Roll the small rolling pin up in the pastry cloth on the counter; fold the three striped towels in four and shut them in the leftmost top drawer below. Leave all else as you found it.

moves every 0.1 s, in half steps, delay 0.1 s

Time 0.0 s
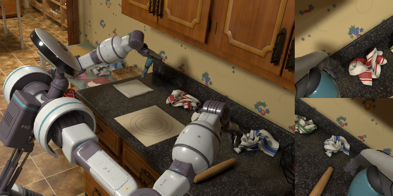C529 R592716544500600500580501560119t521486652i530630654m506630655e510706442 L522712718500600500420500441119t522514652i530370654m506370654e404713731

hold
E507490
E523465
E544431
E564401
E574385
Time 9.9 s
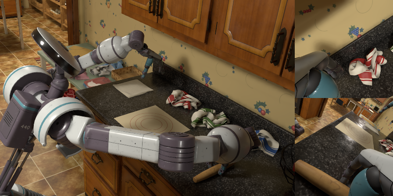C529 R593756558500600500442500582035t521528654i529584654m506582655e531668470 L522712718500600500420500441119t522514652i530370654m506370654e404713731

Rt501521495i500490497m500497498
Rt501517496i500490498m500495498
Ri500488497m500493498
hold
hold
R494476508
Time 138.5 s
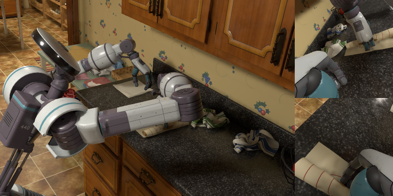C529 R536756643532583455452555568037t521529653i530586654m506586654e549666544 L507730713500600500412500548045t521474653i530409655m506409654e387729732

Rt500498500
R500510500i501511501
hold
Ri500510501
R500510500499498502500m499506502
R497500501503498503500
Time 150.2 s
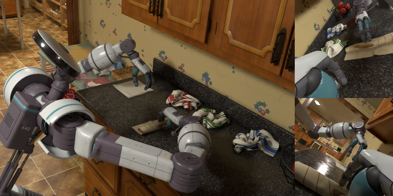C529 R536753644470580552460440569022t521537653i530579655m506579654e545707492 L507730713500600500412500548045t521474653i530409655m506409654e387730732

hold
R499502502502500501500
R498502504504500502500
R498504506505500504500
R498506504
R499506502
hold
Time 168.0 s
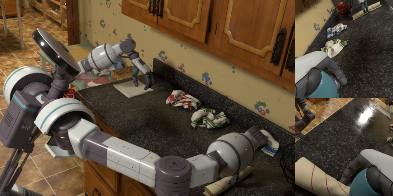C529 R604756541512598483444521580033t521531653i530583655m505585654e530690463 L507730713500600500412500548045t521474653i530409655m506409654e387730732

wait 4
Rt502513497i500490497
R500498500t501506499i500497499m500501500
Rt501496500i500506500m500506500
Rt500491500i500511500m500509500
Rt500489501i500511500m500508501
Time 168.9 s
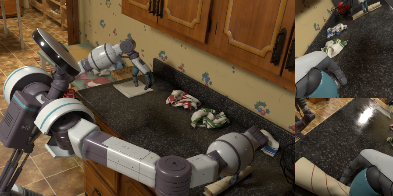C529 R604756541512598483444521580033t521531653i530584655m505586654e530690463 L507730713500600500412500548045t521474653i530409655m506409654e387730732

Rt500493501i500506500
hold
Rt500499500i500501500m500501500
Rt500498500i500502500m500502500
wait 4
R501482498507500505500
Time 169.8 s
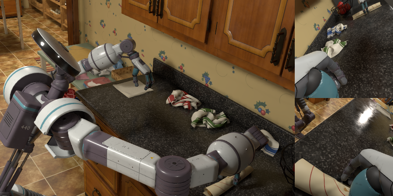C529 R604756541512598483444521580056t521520654i530596655m505596655e530690463 L507730713500600500412500548045t521474653i530409655m506409654e387730732

R501464498513500510500
R503456497517500511500
R502458496517500511500
R502458496517500511500
R503462497515500511500
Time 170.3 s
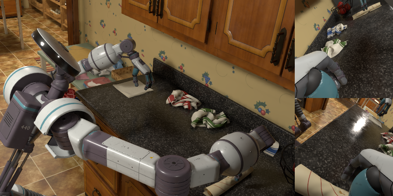C529 R604749541506599492443510582056t521520654i530596655m505596655e530689462 L507730713500600500412500548045t521474653i530409655m506409654e387730732

R503476499510500508500
R500490500503500503500
R500500500
hold
R499502502
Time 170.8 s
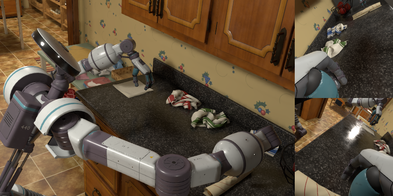C529 R604742541500600501443499582056t521520654i530596655m505596655e530688463 L507730713500600500412500548045t521474653i530409655m506409654e387730732

R495506507501500503500
R490512513503498503500
R488516519505498504500
R488518519507498503500
R488518519507498503500
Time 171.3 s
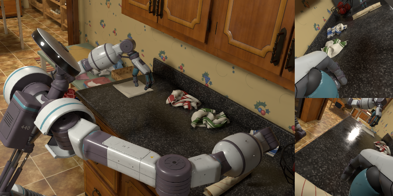C529 R602745544498600503442496582056t521520654i530596655m505596655e530689463 L507730713500600500412500548045t521474653i530409655m506409654e387730732

R491516518505498504500
R494510510
R498504504502500501500
hold
hold
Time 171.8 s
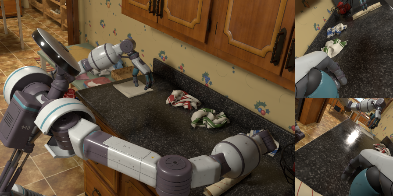C529 R600748547496600506442493581056t521520654i530596655m505596655e531690464 L507730713500600500412500548045t521474653i530409655m506409654e387730732

hold
R500506500
R500512500
R500510500
R500506500
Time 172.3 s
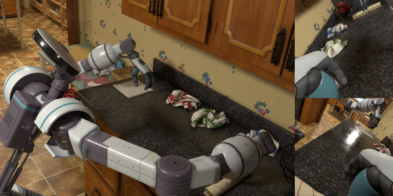C529 R600749547496600506442492581056t521520654i530596655m505596655e531690464 L507730713500600500412500548045t521474653i530409655m506409654e387730732

hold
R500502500
R500502500
R500504500
R498502504
R495502507
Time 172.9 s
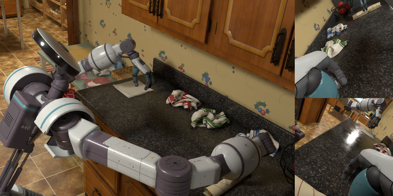C529 R600750547496600506442492581056t521520654i530596655m505596655e531690464 L507730713500600500412500548045t521474653i530409655m506409654e387730732

R494502508
R494502508
R494502510
R492502510t501502499
R492502508
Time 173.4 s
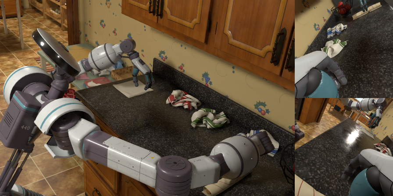C529 R599750549496600506442493581058t521518654i530596655m505596655e531690464 L507730713500600500412500548045t521474653i530409655m506409654e387730732

R495502507
R494502508
R494502508
R494502508
R494502508
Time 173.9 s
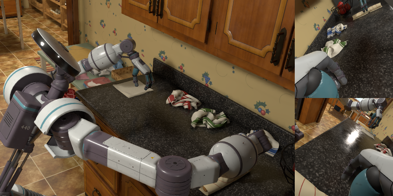C529 R597750551496600506442493581057t522519653i530596655m505596655e530690463 L507730713500600500412500548045t521474653i530409655m506409654e387730732

R494502508t500502501
R494504508
R494504508
R494504508
R494504508
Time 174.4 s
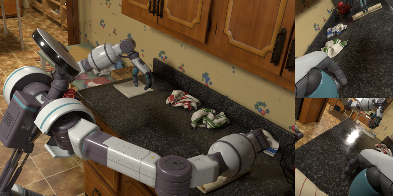C529 R596750553496600506442493581057t522519654i530596655m505596655e531690463 L507730713500600500412500548045t521474653i530409655m506409654e387730732

R494504508
hold
hold
R500504500t500502499
hold
R500500500
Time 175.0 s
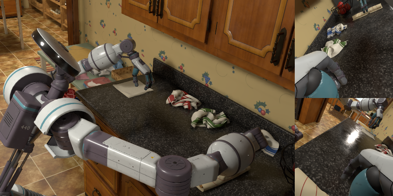C529 R595750554496600506442493581056t521520653i530596655m505596655e531690463 L507730713500600500412500548045t521474653i530409655m506409654e387730732

R500480500
R500458500500502500500
R499450502500506500500t500499500
R499456502500512500500
R501464503497520501500
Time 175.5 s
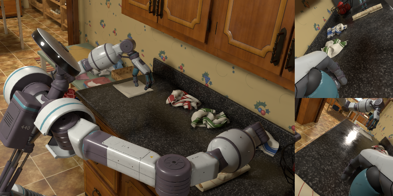C529 R595743554496600506444493583055t522521653i530596655m505596655e530688463 L507730713500600500412500548045t521474653i530409655m506409654e387730732

R505466504498524499500
R508468508498526499500
R509468510498528499500
R509472515496530498500
R510474517496530498500
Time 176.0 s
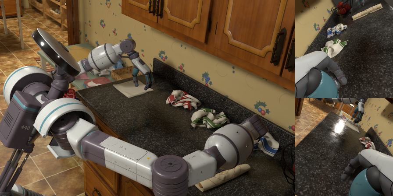C529 R596734556498600504464495593056t522520653i530596655m505596655e527687460 L507730713500600500412500548045t521474653i530409655m506409654e387730732

R514476519496532498500
R516476519498532499500
R516480519499532497500
R514480519499532497500
R513482521498534499500
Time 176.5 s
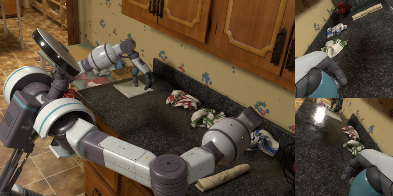C529 R600728561499600501492499600056t522520653i530596655m505596655e526685459 L507730713500600500412500548045t521474653i530409655m506409654e387730732

R514482519498534499500t500499501i500501500
R516484519501534498500
R515484521501532498500m500501499e502504501
R517484522501532498500m500501500e503502503
R517486522501530498500
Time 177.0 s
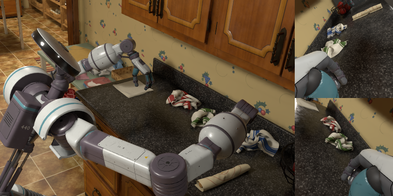C529 R604724566500600500519500598057t521519654i530597654m505596655e526684458 L507730713500600500412500548045t521474653i530409655m506409654e387730732

R517486522501530498500
R515488521500530500500t500499500i500501500
R515490521500528500500
R515494521501526498500
R516494519501524498500
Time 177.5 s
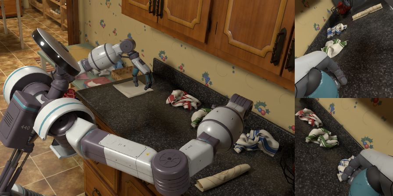C529 R608721572499600500546500589059t521519654i530598654m505597655e528682461 L507730713500600500412500548045t521474653i530409655m506409654e387729732

R514494519501522498500m501501500
R512496518501520498500
R511498515501518498500m500501500
hold
R503500503500504500500
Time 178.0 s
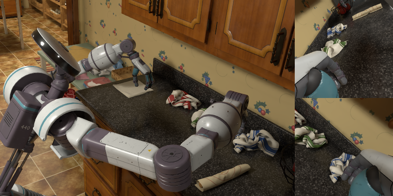C529 R612720576500600501562499579059t521518654i530598654m506598655e529680464 L507730713500600500412500548045t521474653i530409655m506409654e387729732

hold
hold
R491504511 L491502507500492500500
R484506524 L481506516500484500500
R478508532 L472508521500480500500
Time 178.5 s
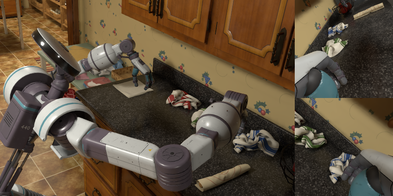C529 R611720578500600501562499578059t521518654i530598654m506598655e530679464 L506730714500600500411500545045t521474653i530409655m506409654e386730732

R477508536 L469508524500478500500
R474512537 L466508525500476500500
R472514541 L465510527500472500500t500501501i500499500m500499500
R471514544e512502518 L463512526500472500500
R469512548 L462510530501470498500t500501500
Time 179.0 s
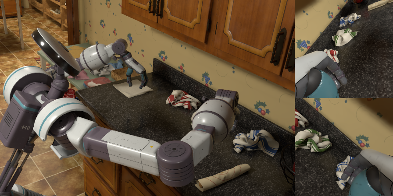C529 R605723586500600501562499578059t521518654i530598654m506598655e532678467 L498733720500600499404500527046t521475653i530409655m506409654e374730733

R468514547 L459512531500468500500
R467512549 L457510530500468500500
R467514549 L457512530500468500500
R468516547 L457512532502468501500t501501500i500499500m500499500
R469516548 L459512531500468500500
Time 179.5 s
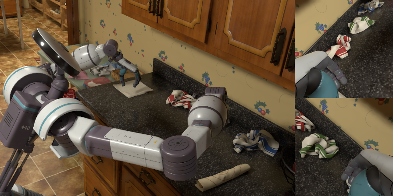C529 R596727600500600501562499578059t521518654i530598654m506598655e535676473 L487736728500600499400500496047t521476653i530408655m506408655e359728733

R469514548 L462510530500470500500
R470514546 L463510528500472500500e450482497
R472512542 L463510528502472501500t500501500
R473512539e512496524 L466508525502474501500
R475510535e513500527 L469508522500476500500
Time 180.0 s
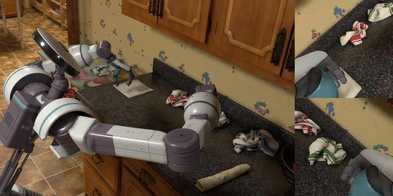C529 R588730611500600501562499578059t521518654i530598654m506598655e538674480 L477739736500600500405500470049t522477653i530407655m506407655e345725732

R478512532 L472508521500478500500
R482510527 L475508518500482500500
R489504517 L487504512500490500500
L494502504500496500500
R500500500
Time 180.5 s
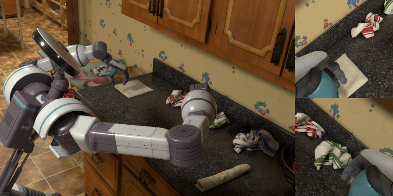C529 R584732618500600501562499578059t521518654i530598654m506598655e540673485 L471740740501600499410500456050t522477653i530407655m506407655e338722731

hold
hold
B499496500
B496490500
B493482500
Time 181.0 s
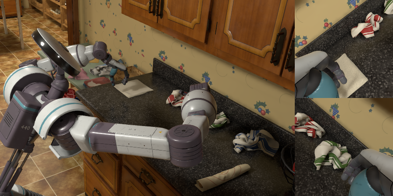C529 R584732618500600501562499578059t521518654i530598654m506598655e541673484 L471740740501600499410500455050t522477653i530407655m506407655e338722730

L503496493502500501500 B490476500
B488470499
L502498496 B487467499
B487465499
B487465500
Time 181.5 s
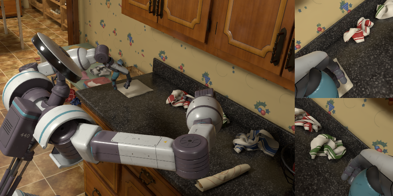C529 R588732602500600501562499578059t521518654i530598654m506598655e544673471 L476740724500600500410500456050t522477653i530407655m506407655e342722717

B487467500
B488470500
B490475499
B493481500
B496489500
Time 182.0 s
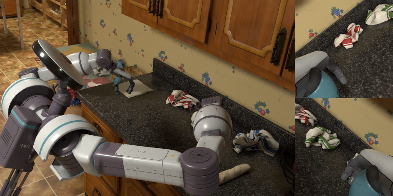C529 R593732585500600501563499578059t521518654i530598654m506598655e549673454 L481740708500600500410500456050t522477653i530407655m506407655e347722700

hold
hold
hold
hold
hold
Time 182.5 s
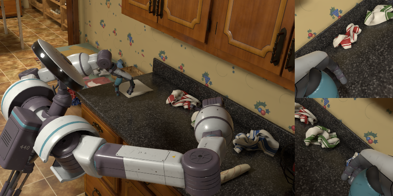C529 R593732585500600501562499578059t521518654i530598654m506598655e549673451 L481740707500600500410500456050t522477653i530407655m506407655e348722698

hold
R500492500e496476500 L500492500
R499478502e490436504 L499478502e508502497
R498456504501500498500e484402508 L499460502501500498500e511498494
R497442501e480390511 L498448499e516490493
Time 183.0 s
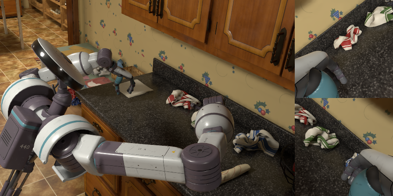C529 R593730584500600501562499578059t521518654i530598654m506598655e548667452 L481738706500600500410500456050t522477653i530407655m506407655e349722697

R498440499e481396510 L500442500e515480495
R501446498e483408510 L500446500e513474495
R503452499500500500500e485414511 L502452501e509470495
R499454502e485418511 L501456498e509470495
R499458502e487426510 L500460500e507470494
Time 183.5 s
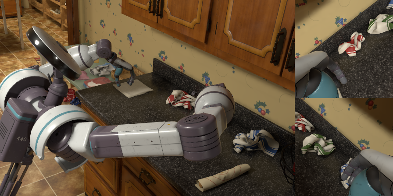C529 R593715584501600501563499578059t521518654i530598654m506598655e544642454 L481723706501600500410501456050t522477653i530407655m506407655e352717696

R498460499e487426512 L500460500e506470491
R500464500e485422515 L500462500e506470490
R502476501e488426519 L500474500e503474488
R500498500499500502500e494450519 L500496500499500502500e503492488
R500508500e497478512 L500508500e503504493
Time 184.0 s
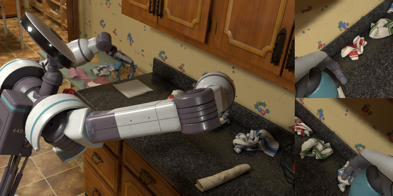C529 R593706584501600501563499578059t521518654i530598654m506598655e540622458 L481714706501600500410501456050t522477653i530407655m506407655e353709694

hold
hold
hold
E501500
E515501
